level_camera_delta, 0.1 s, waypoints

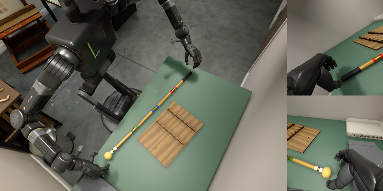R -337 985 124, 19 85 49, 68 24 -69, 76, tips 15 1 124, 21 92 126, 4 92 125, -14 90 122, -28 98 106. L 206 997 721, 0 93 -38, -64 29 71, 44, tips 14 -17 125, 21 -76 125, 4 -76 125, -12 -76 121, -28 -78 109. Base. Camera 1860, -10 89 45, 99 11 0

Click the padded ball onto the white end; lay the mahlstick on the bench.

R499492498500500500499t500500500i500500500m500500500r501502500l501498501 L500496500500500500501t500500500i500499501m500500500r500500500l500500501 B500500500
